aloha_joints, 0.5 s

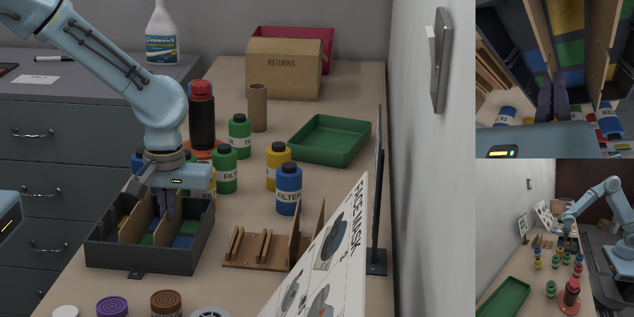R joints 20 36 31 105 -39 53 -79, 558 14 67, 0 0 -100, -100 1 0, 2. Torso joints 441. Camera 864 -1003 643, -16 90 -41, 99 17 -1
[0.353, 0.632, 0.541, 1.833, -0.689, 0.928, -1.387, 0.02, 0.441]

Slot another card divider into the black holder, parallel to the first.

[0.351, 0.636, 0.538, 1.836, -0.691, 0.919, -1.380, 0.23, 0.441]
